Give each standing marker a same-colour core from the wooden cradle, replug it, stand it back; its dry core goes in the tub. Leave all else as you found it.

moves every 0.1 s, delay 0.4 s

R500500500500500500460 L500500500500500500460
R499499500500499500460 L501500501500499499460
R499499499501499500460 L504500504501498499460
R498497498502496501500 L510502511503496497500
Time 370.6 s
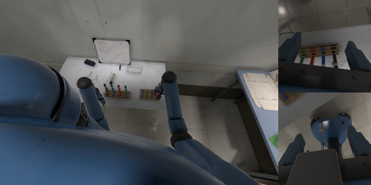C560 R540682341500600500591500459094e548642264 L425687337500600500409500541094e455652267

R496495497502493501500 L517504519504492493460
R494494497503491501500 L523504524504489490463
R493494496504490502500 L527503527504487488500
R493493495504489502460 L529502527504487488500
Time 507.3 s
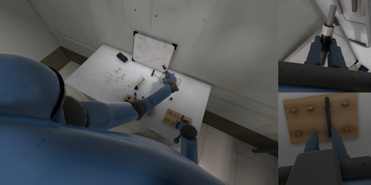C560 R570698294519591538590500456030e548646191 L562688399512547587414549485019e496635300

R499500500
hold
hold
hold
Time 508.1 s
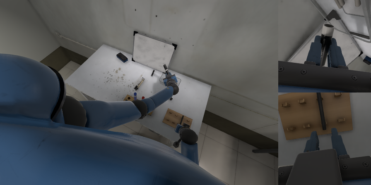C560 R571699291520591537588500453030e548646190 L562688399508543590411544487019e498634301

R501515503
R502516503
R502515503
R501513502
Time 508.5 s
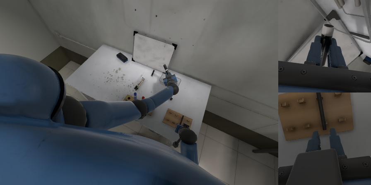C560 R571701291520591537588500452024e548646190 L562688399508543590411544487019e498634301

R500508501
R500504501
hold
hold
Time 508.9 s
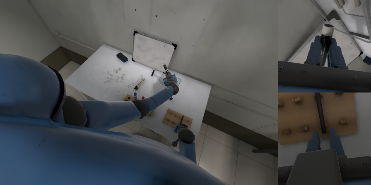C560 R571707292520591537588500452024e548646192 L562688399508543590411544487019e498634300

R500499500500500500484
hold
hold
hold
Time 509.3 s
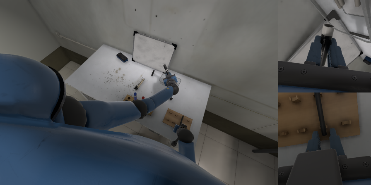C560 R571710293520591537588500452024e548647192 L562688399508543590411544487019e498634301

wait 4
R500496500 L498498501
R500490500 L496496503
R500480500500499500500 L491492507
R500471502500498500500 L488489510499501498500
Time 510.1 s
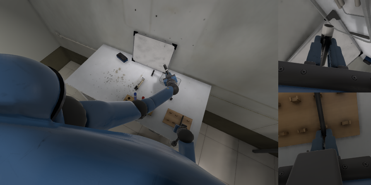C560 R571709293520591537588500452009e548647192 L562688399508543590411544487019e498634301

R501470509499493500500 L490490508496503494500
R502474518497487500500 L494492500493504491500
R504478527497484500500 L499490483491505488500
R505481532497482500500 L503488467490506486500
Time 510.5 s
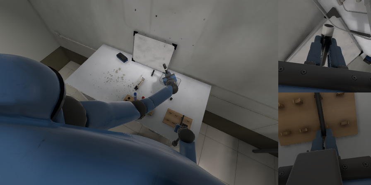C560 R571703293520591537588500453009e548646192 L559686401508543590411544487019e494636300

R506482534496481500500 L504488460490506485500
R506481534496482500500 L504487461490506485500
R506481534497482500500 L504492472489506485500
R505481534497481500500 L504497486489506485500
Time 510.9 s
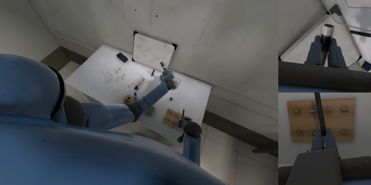C560 R573693300514592538595499468009e548649201 L557682399519550584417554487019e487641297

R505482534497481499500 L504499495489506485500
R506482534497481499500 L504500497489506485500
R506481533497482500500 L503500498490506485500
R505481533497482500500 L503499497490506485500
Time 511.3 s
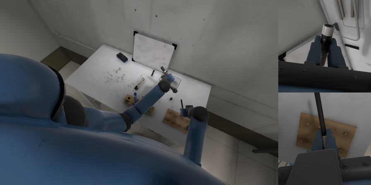C560 R576684317502594534600498500009e554652227 L559677383541557571431571483019e475647287

R504482533497482500500 L503499497489506485500
R503484532497483500500 L503499497489506486500
R499490527497487500500 L503499497490506486500
R496496521498492500500 L503498498491505487500
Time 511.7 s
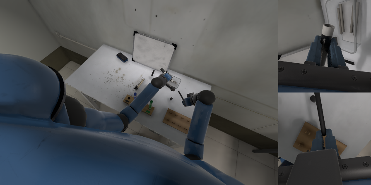C560 R578677330494595530597498525009e559650241 L560677381558556559445580477019e473648287

R496499512 L502498498493504491500
R497499505 L500498498496502495500
L500499498
R500500499501500500500 L500500499500500499500
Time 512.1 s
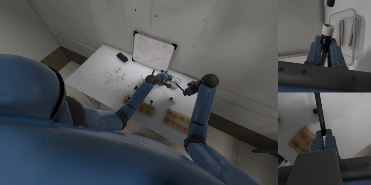C560 R579671344487597523587500549009e564643260 L561677380574551544460586468019e471648290

hold
R500500500
hold
R499500501 L500499500
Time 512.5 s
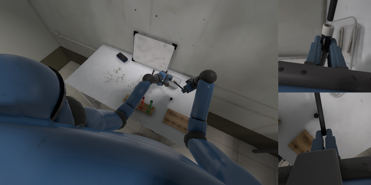C560 R578670347487597522586500551009e565642263 L562676380580546538467587463019e470647291

R499500502 L500499500
R497501505
R494502509
R491503514
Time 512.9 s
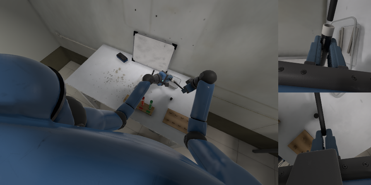C560 R578670347487597522586500551009e564642263 L562676380580546538468587463019e470648291

R488503518
R487503521
R486504522
R486504522
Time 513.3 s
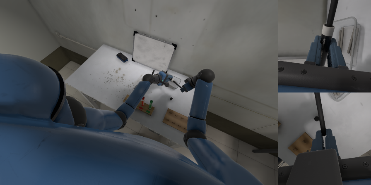C560 R576671351487597522586500551009e564641264 L562676380580546538467587463019e470647291

R487503520
R491502514
R495501508500500500517
hold
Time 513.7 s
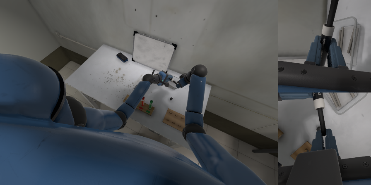C560 R570673361487597522586500551009e562637272 L562676380580546538467587463019e470647291

hold
R500500500
R500500500
hold
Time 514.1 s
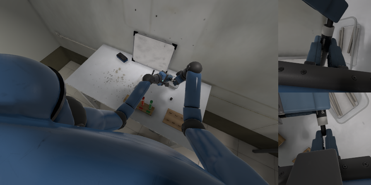C560 R567674365487597522586500551012e562635275 L562676380580546538467587463019e470647291

hold
R503499496500500500508
R506498490
R511496481
R515495473501502500500 L500499499499500499500
R513502474502507501500 L500499499495500498500
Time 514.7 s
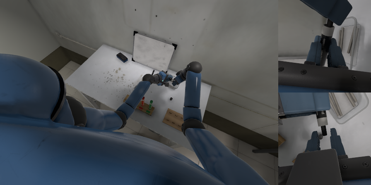C560 R567674366487597522586500551026e562635276 L562676380580546538467587463019e470647291

R506514480503511501500 L499499498491499496500
R498529487504514501500 L495498496488498493500
R490542491504516501500 L490496494485498492500
R486547493504516501500 L484493492483499492500
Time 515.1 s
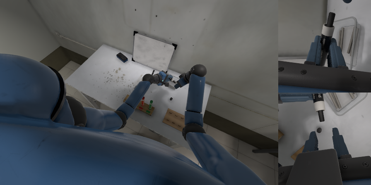C560 R572673358487596523587500550034e563639269 L562676380580546538468587463019e470647291

R487545493504515502500 L481491490483499491500
R491534494504512501500 L480491489484498491500
R494522496503508501500 L480491489484498491500
R497511498 L480490489483498491500
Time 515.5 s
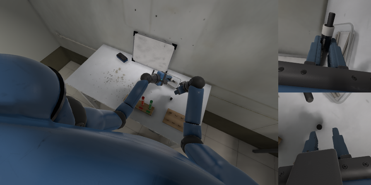C560 R570687351492595531596499528034e559646254 L559675378584545531478580444019e468648291

R499503499500501500500 L480491490483498492500
R500500500 L481491491484499492500
L482492491486499492500
L487495493490499495500
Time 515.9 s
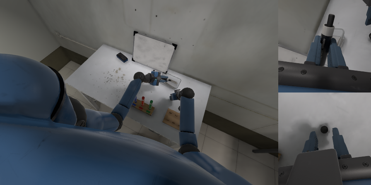C560 R567700349495593537599500514034e557648249 L551671374589540523488567427019e464649288

L494497496495500497500
L498499499498500499500
hold
hold
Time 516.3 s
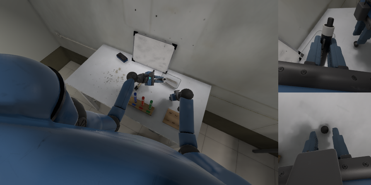C560 R567701349495593537599500513034e557648248 L541667369593534516498547412019e460650284

R499501500
R499504501
R499509502
R500514502
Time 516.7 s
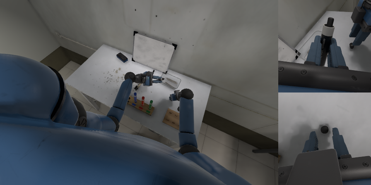C560 R567701349495593537599500513034e557648248 L540667369593533515499544410019e460650284

R500517503
R500516503
R499511502
R499505501
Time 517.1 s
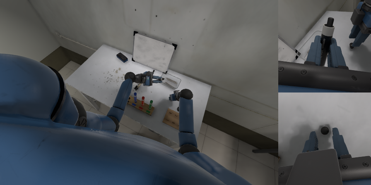C560 R566704350495593537599500513034e557648249 L540667369593533515499544410019e460650285

R500501501
hold
hold
R500500499500500500466
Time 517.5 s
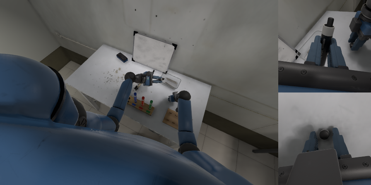C560 R566710350495593537599500513034e557648250 L540667369593533515499544410019e460650284

hold
hold
hold
hold
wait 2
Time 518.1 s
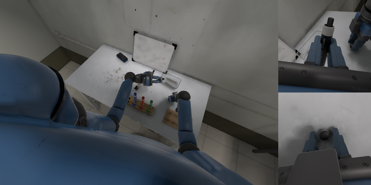C560 R566710351495593537599500513032e557648250 L540667369593533515499544410019e460650284

hold
R500496500
R500491500
R497480502502499502500
R494468503505498504500
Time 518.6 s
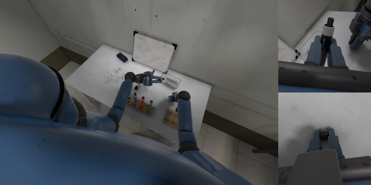C560 R566710351495593537599500513019e557648250 L540667369593533515499544410019e460650284

R491458505510497507500
R488451507513495510500
R487447508514494511500
R486446508514494511500
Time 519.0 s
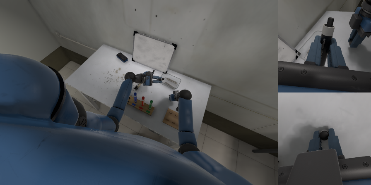C560 R565702351492591540599502514019e557648249 L540667369593533515499544410019e460650284

R486446508515495511500
R485446508515495511500
R482450508513495510500
R479456508510496508500
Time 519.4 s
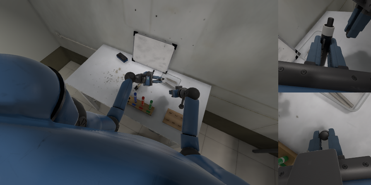C560 R559679355476579557596513523019e557649245 L540667369593533515499544410019e460650285

R476468508506497505500
R475480508503499502500
R481490506
R490494503
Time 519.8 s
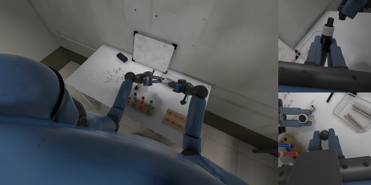C560 R553660358463564567592520532019e558649245 L540667369593533515499544410019e460650285

R497497501
hold
hold
R500501500
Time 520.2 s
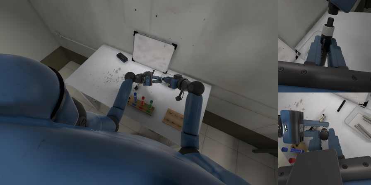C560 R544652361460560569591522534019e557649247 L540667369593533515499544410019e460650284

R499503500500500501500
R498505501
R498506503
R497507503
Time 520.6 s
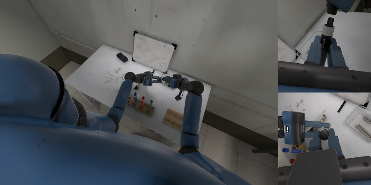C560 R544651361460560569591522534019e556648248 L540667369593533515499544410019e460650285

R496507504
R496507504
R497506503
R498504502
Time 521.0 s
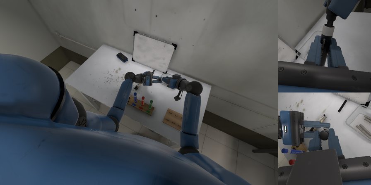C560 R543654362459559569591522534019e556649248 L540667369593533515499544410019e460650285

R499502501
hold
hold
R500501500 L501498499
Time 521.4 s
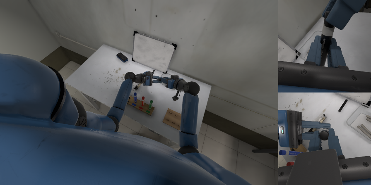C560 R541657364459559569591522534019e556648248 L540667369593533515499544410019e460650284

R499502501 L501497499
R498504501 L501496498
R497506502 L502494497
L503494497
R498506502
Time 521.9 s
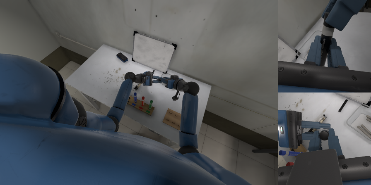C560 R541657364459559570591522534019e556648248 L540667369593533515499544410019e460650284

R498505502
R498504501 L502497498
R499502501 L501499499
R499500500 L500500500
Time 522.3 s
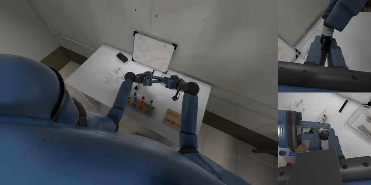C560 R541657364459559570591523535019e556649248 L540667369593534515499544410019e460650284

hold
R500500500
L500500500
hold
L500500500500500500520
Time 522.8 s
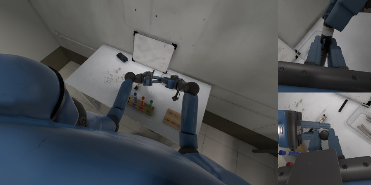C560 R541657364459559570591522534019e556649248 L540667369593533515499544410019e460650284

hold
hold
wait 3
L499499500
L495498499
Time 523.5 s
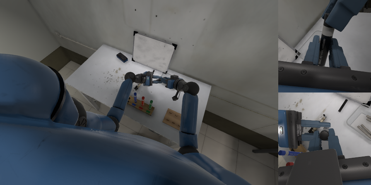C560 R541657364459559569591522534019e556648248 L540667369593533515499544410038e460650284

L490496498
L482493497
R497500499500499499500 L475491498
R488501499498498497500 L471494504
R477503500496497495500 L470497512
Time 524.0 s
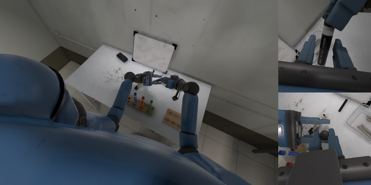C560 R541657364459559569591522534019e556648248 L539666368593533514498544410039e459650284

R465506500493495492500 L465499520
R456508499491494490500 L460500525
R451507499491493489500 L457500527
R450508498491493489500 L457500527
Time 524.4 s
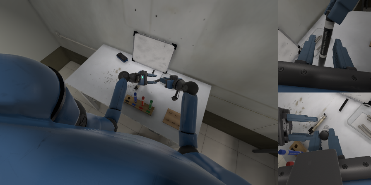C560 R539657364459561568591521536019e555648249 L529664369593533515499544410039e457651283

R451507498491493489500 L457500526
R452507498491493489500 L458499525
R452507497491493489500 L459499526
R452507494491493490500 L461500524
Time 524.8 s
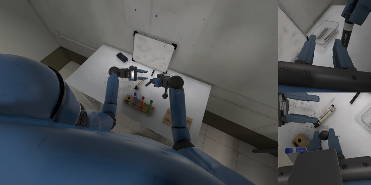C560 R518661363464576555590511542019e547645258 L510663381593533515499544410039e454648294

R453506486492494491500 L469500519
R458505479494495493500 L480500512
R471506476496497496500 L491499505
R484508477
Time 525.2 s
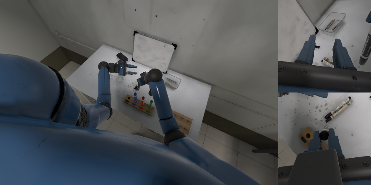C560 R500664363472587542587504550019e539640266 L494663391593533515499544410039e450645303

R493507485
R498505495
R500503500
hold
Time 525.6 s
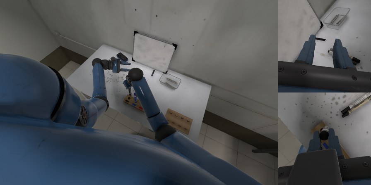C560 R481668354480593531583500556019e529637267 L484664397593533514499544410039e446641310

hold
hold
hold
hold
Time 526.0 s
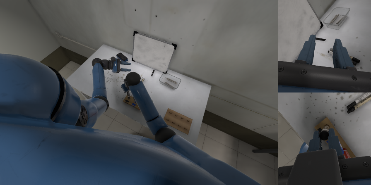C560 R480670352479593531583500556019e529638266 L484663397593533515499544410039e445641310

hold
R500499500
hold
hold
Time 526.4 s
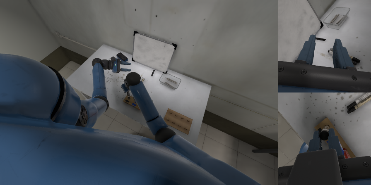C560 R480670352479593531583500556019e529638266 L484663397593533515499544410039e446641310

hold
R500501499
R500503500
R500507500
R501510500
R501512499501500501500
R500512500
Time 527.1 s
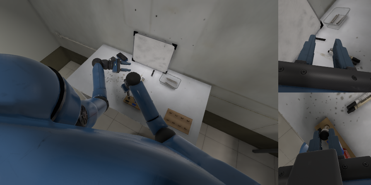C560 R480670352479593531583500556019e529638266 L484663397593533515499544410039e446641310

R500508500
R500504500
hold
hold
